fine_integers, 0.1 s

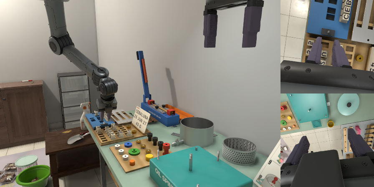R 339 -412 460, 0 0 -100, 0 -100 0, 94. L 235 267 88, 1 50 -87, 100 0 1, 27. Base. Camera -26 -740 455, 41 88 -23, 90 -43 -2
33944,-41243,45968,31411,8,2,9400,23454,26736,8840,-19300,-19296,-5239,2692,0,0,0

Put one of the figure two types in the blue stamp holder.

33947,-41249,45975,31421,8,3,9400,23438,22860,7809,-19310,-19286,-5225,2692,-5,15,0
